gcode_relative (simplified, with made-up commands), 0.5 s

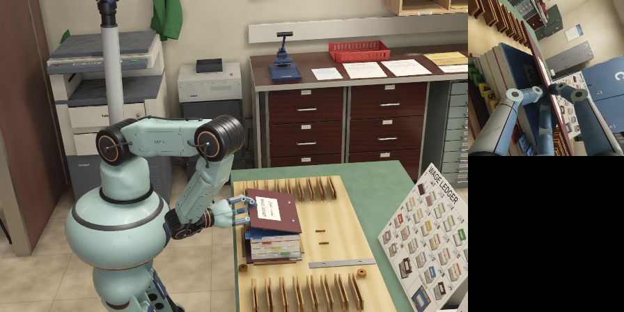R 373 -19 140, 89 44 -12, 43 -72 55, 0, tips 0 -5 145, 8 7 146, -6 2 146. Base. Camera 309 -1528 1058, 1 90 -44, 100 -4 -5

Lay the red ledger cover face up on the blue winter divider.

G91 G1 X0.6 Y-0.5 Z-0.4 A0.0 B0.1 C-0.5 S7.7
M100 (thumb) 0.0 -25.2 13.2
M100 (index) 31.1 20.4 22.5
M100 (middle) -30.8 15.7 22.1
